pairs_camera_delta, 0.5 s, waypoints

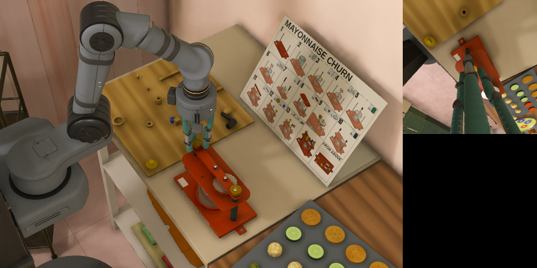R -13 21 1653, 0 64 77, 71 -54 45, 35. Base. Camera 2265, 0 -64 -77

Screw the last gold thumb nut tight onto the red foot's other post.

position x=+0 y=+0 z=+0 rotation rx=+0.0 ry=+0.1 rz=+0.1 grip=-16
